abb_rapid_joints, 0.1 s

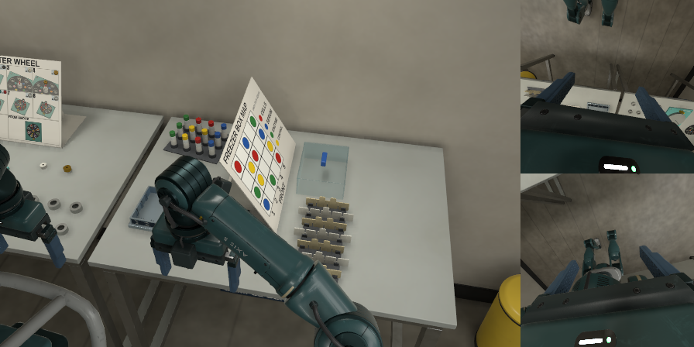R joints 135 33 -83 94 -46 115 -106, 328 -128 446, 0 0 -100, 0 -100 0, 110. L joints 139 44 -87 103 -43 115 -109, 301 184 433, 0 0 -100, 0 100 0, 110. Torso joints 406. Base. Camera -108 -376 1122, 70 22 -68, 28 -96 -2
T_ROB_R: MoveAbsJ [134.9,32.7,-82.9,93.9,-46.4,115.1,-106.1], vmax, fine, tool0;
T_ROB_R: g_MoveTo 110.0;
T_ROB_L: MoveAbsJ [139.3,44.3,-86.6,103.5,-43.2,115.1,-108.6], vmax, fine, tool0;
T_ROB_L: g_MoveTo 110.0;
Set_torso [405.9];
Set_base [0.0,0.0,0.0];

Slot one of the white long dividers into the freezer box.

T_ROB_R: MoveAbsJ [134.9,32.7,-82.9,93.8,-46.4,115.2,-106.1], vmax, fine, tool0;
T_ROB_L: MoveAbsJ [139.2,44.4,-86.9,103.6,-43.5,114.8,-107.9], vmax, fine, tool0;
